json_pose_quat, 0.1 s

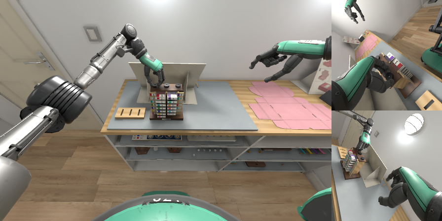R 474 -345 341, 28 22 -94, 72 60 35, 35, tips 15 12 124, 15 81 125, 7 44 74, -10 40 66, -21 39 60. L 571 54 227, 0 0 -100, 26 97 0, 16, tips 21 -31 124, 25 -64 126, 5 -60 125, -10 -43 56, -22 -42 51. Base. Head 0 45. Camera 100 0 543, 68 0 -74, 0 -100 0
{"right": {"position": [0.474, -0.345, 0.341], "rotation": [0.080, 0.417, 0.891, 0.159], "gripper": 0.035, "thumb": [0.015, 0.012, 0.124], "index": [0.015, 0.081, 0.125], "middle": [0.007, 0.044, 0.074], "ring": [-0.010, 0.040, 0.066], "little": [-0.021, 0.039, 0.060]}, "left": {"position": [0.571, 0.054, 0.227], "rotation": [0.001, -0.129, -0.992, 0.000], "gripper": 0.016, "thumb": [0.021, -0.031, 0.124], "index": [0.025, -0.064, 0.126], "middle": [0.005, -0.060, 0.125], "ring": [-0.010, -0.043, 0.056], "little": [-0.022, -0.042, 0.051]}, "base": [0.000, 0.000, 0.000], "head": [0.001, 0.785]}

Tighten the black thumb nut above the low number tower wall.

{"right": {"index": [0.015, 0.082, 0.125], "ring": [-0.010, 0.040, 0.065]}, "left": {"position": [0.570, 0.054, 0.228], "rotation": [0.001, -0.137, -0.991, 0.000], "gripper": 0.001, "thumb": [0.011, -0.049, 0.117], "index": [0.023, -0.052, 0.122], "middle": [0.006, -0.054, 0.122], "ring": [-0.010, -0.044, 0.056], "little": [-0.021, -0.041, 0.052]}}
